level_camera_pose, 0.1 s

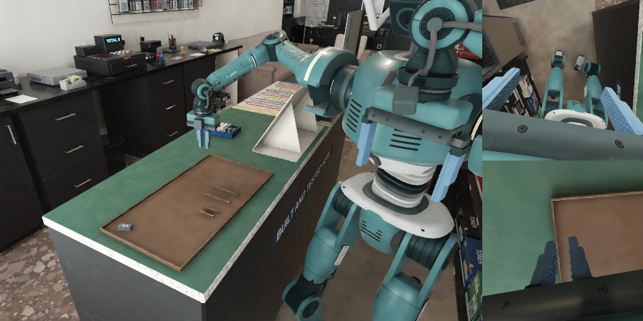R -126 509 1064, 0 100 2, 93 1 -37, 18. L 240 238 409, 0 100 0, -60 0 80, 110. Base. Camera 1440, 1 48 88, 100 -2 0
R469627516500600502593501463018 L560559352500600500440500580110 B500500500

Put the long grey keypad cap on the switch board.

R461628501499600501595501468043 L560560352
